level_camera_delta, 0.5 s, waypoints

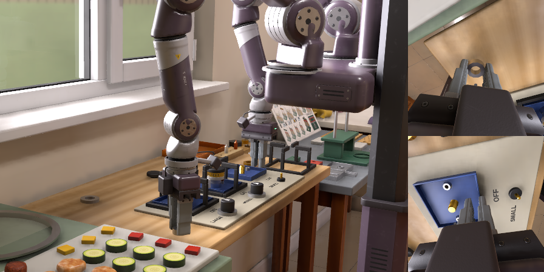R 175 463 1856, 0 100 0, 88 0 -47, 12. L -37 477 1326, 0 100 0, -43 0 90, 30. Base. Camera 514, 1 21 98, 100 -3 0

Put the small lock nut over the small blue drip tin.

R452430673499486500500 L556426684500501500490
